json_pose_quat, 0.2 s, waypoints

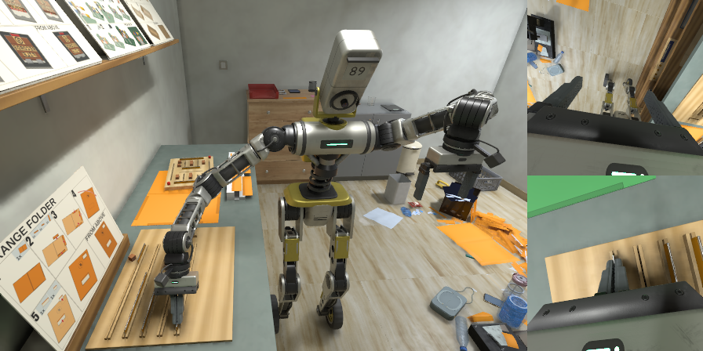R 513 -531 878, 50 -1 -86, -2 -100 0, 3. L 464 155 1226, 0 0 -100, 0 -100 0, 110. Base. Camera 1030 -352 1603, -87 9 -48, 9 100 2
{"right": {"position": [0.513, -0.531, 0.878], "rotation": [0.003, 0.965, -0.011, 0.261], "gripper": 0.003}, "left": {"position": [0.464, 0.155, 1.226], "rotation": [0.000, 1.000, 0.001, 0.000], "gripper": 0.110}, "base": [0.000, 0.000, 0.000]}

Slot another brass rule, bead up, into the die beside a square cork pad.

{"right": {"position": [0.508, -0.532, 0.904], "rotation": [0.004, 0.965, -0.016, 0.261], "gripper": 0.000}}
